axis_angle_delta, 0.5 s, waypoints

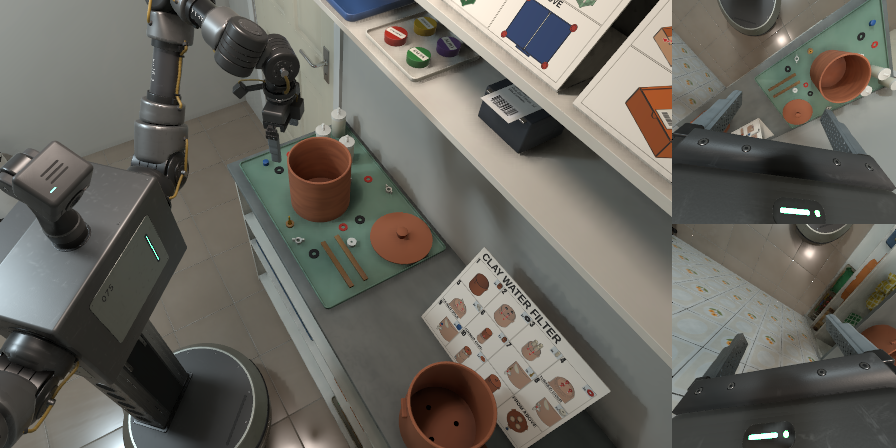R 436 -431 424, 0 0 -100, 0 100 0, 110. L 331 383 529, 0 0 -100, 0 100 0, 110. Base. Camera 649 -364 1317, -15 56 -81, 96 27 1

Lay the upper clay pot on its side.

right position: 0.1 0.1 0.0; rotation: -0.87 0.43 -0.25 0.1
left position: 0.0 0.2 -0.1; rotation: -0.84 0.48 -0.25 0.1
base: 8.0 1.2 17.7
